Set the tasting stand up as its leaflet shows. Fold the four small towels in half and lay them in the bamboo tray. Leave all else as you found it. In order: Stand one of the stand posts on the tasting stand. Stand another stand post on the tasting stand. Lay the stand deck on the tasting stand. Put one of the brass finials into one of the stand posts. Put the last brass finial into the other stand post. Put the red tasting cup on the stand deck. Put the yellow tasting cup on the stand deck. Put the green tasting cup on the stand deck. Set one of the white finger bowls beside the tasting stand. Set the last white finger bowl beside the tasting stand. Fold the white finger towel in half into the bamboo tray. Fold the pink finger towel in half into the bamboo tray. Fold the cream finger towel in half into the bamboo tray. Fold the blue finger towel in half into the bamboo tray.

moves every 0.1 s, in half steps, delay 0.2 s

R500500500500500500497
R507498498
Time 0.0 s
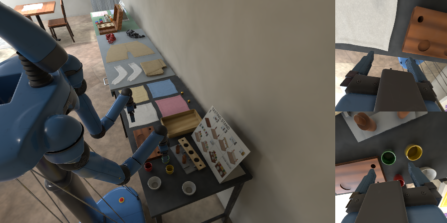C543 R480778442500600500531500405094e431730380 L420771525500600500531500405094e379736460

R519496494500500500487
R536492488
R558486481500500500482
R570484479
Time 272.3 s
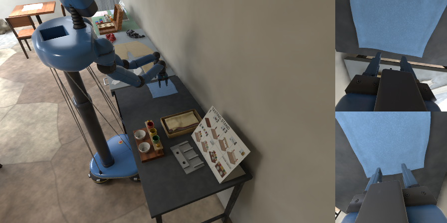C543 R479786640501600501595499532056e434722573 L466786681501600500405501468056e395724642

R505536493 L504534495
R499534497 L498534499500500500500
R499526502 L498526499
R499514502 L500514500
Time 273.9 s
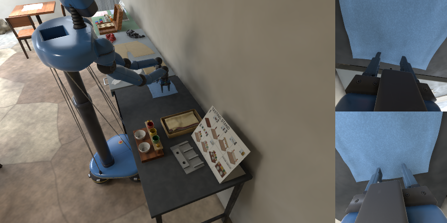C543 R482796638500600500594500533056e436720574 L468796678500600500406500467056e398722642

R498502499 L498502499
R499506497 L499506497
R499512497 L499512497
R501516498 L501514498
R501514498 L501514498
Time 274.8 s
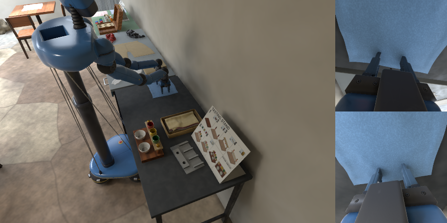C543 R482801638500600500594500533056e437719575 L468801678500600500406500467056e399721643

L498508499
R498506499
hold
hold
R500506500499498502494 L498508499500500500495
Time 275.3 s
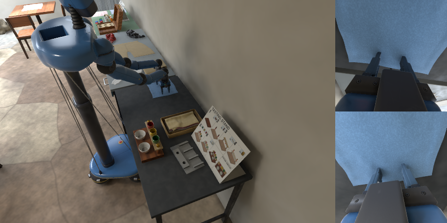C543 R482801638500600501594499533056e437718575 L468801678500600500406500467056e399720643

hold
R498506499500500500500
hold
hold
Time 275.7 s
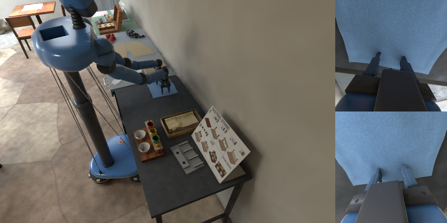C543 R482801638500600501594500534056e438718575 L467801678500600501406501467055e399721643

hold
R500506500498500499495 L500508500499500502494
hold
hold
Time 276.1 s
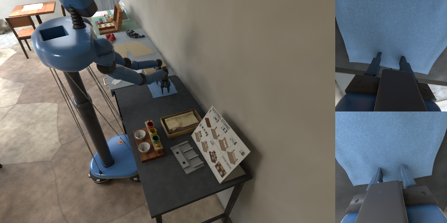C543 R482801638500600500594499534047e437718576 L467801678500600500406500467048e399720643

hold
R502506501499500502494 L500506500500500500494
hold
R500506500500500500500
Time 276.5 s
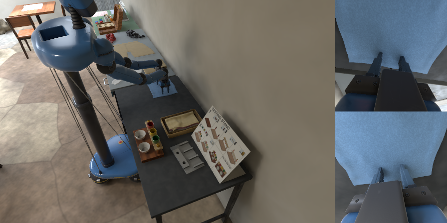C543 R482801638500600500594500534042e438718576 L467801678500600500406500467042e399720643

hold
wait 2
R502502501 L502502501
hold
hold
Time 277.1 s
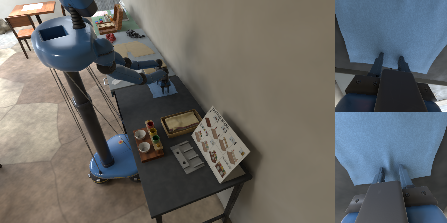C543 R482801638500600500594500534042e438718576 L467801678500600500406500467042e399720643

hold
hold
R502506501 L500506500
R502510501 L500510500
hold
